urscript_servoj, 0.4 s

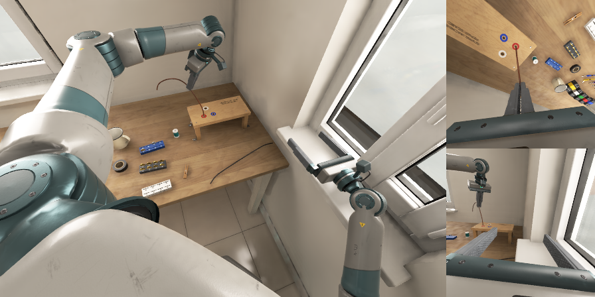R joints 12 7 -15 111 -121 47 -36, 644 18 999, 61 79 -7, 78 -62 -8, 128. L joints 87 55 -88 86 -115 106 -55, 639 546 1035, -5 47 -88, -99 -12 -1, 4. Torso joints 772. Camera 119 43 1490, 52 33 -79, 54 -84 0
servoj([0.2137, 0.1156, -0.2624, 1.9322, -2.1065, 0.8155, -0.6200]) # right
rq_move(0) # right
servoj([1.5102, 0.9563, -1.5319, 1.5035, -2.0067, 1.8466, -0.9584]) # left
rq_move(248) # left
set_torso([0.772])

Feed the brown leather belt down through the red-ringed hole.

servoj([1.5041, 0.9455, -1.5361, 1.4883, -2.0109, 1.8470, -0.9534]) # left
rq_move(252) # left
